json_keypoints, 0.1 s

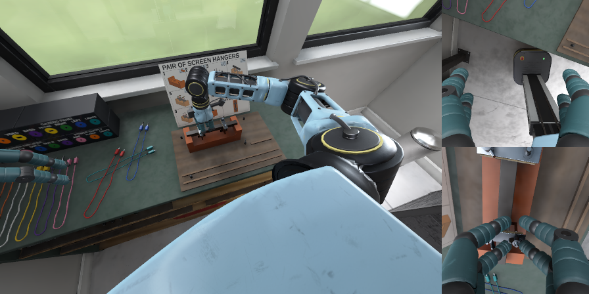R 470 -220 133, 0 0 -100, -98 18 0, 8, tips 18 -12 131, 19 12 131, -19 13 131, -19 -13 130. L 361 199 379, 0 0 -100, 0 -100 0, 112, tips 19 66 131, 19 -66 131, -19 -66 131, -19 66 131. Base. Head -36 58. Camera 109 -40 628, 42 -31 -85, -59 -81 0
{"right": {"points": [469.6, -220.2, 253.1, 483.6, -223.1, 133.1, 455.7, -217.9, 133.0], "thumb": [18.4, -12.4, 130.7], "index": [18.6, 12.1, 130.7], "middle": [-18.6, 12.7, 130.5], "ring": [-18.6, -13.0, 130.3]}, "left": {"points": [361.1, 199.3, 499.2, 360.9, 133.3, 379.3, 360.8, 265.0, 379.1], "thumb": [18.5, 66.1, 131.0], "index": [18.6, -66.1, 131.1], "middle": [-18.6, -66.1, 131.1], "ring": [-18.6, 66.1, 131.0]}, "base": [0.0, 0.0, 0.000], "head": [-0.632, 1.019]}

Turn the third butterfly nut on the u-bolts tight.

{"right": {"points": [459.2, -214.7, 252.5, 468.8, -225.7, 132.5, 449.0, -204.3, 132.5], "thumb": [18.4, -13.2, 131.3], "index": [18.6, 13.2, 131.2], "middle": [-18.6, 13.4, 131.0], "ring": [-18.6, -13.0, 131.0]}, "left": {"points": [360.7, 199.0, 499.4, 360.5, 133.1, 379.4, 360.4, 264.8, 379.3]}}
